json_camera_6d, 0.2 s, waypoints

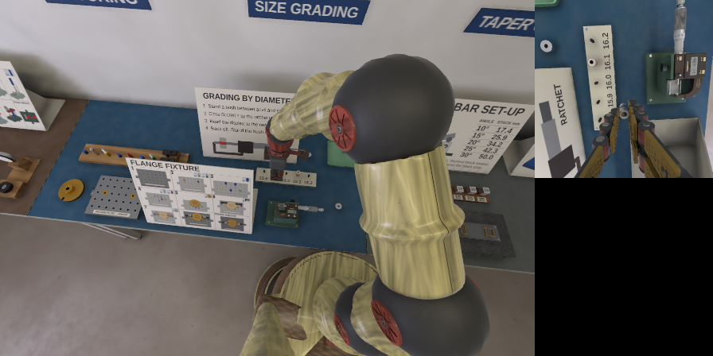R 36 -14 893, -1 43 90, -12 90 -43, 14. Camera 941, 0 -41 -91
{"arm": {"position": [0.036, -0.014, 0.893], "rotation": [0.993, 0.108, -0.043, -0.116, 0.896, -0.429], "gripper": 0.014}}

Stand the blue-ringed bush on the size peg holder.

{"arm": {"position": [-0.018, -0.052, 0.954], "rotation": [0.993, 0.111, -0.034, -0.115, 0.902, -0.416], "gripper": 0.000}}
